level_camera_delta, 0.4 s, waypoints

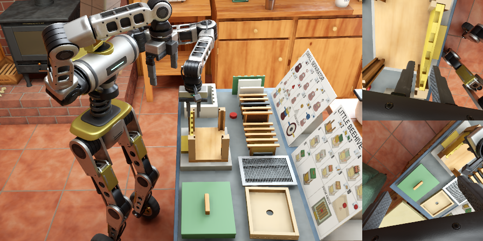R -75 570 984, 0 100 0, 51 0 86, 110. L 20 863 1155, 0 100 0, -100 0 7, 27. Base. Camera 1877, -2 61 79, 100 4 0

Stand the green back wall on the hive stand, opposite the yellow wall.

R500500500 L581512618507549498501 B500500500
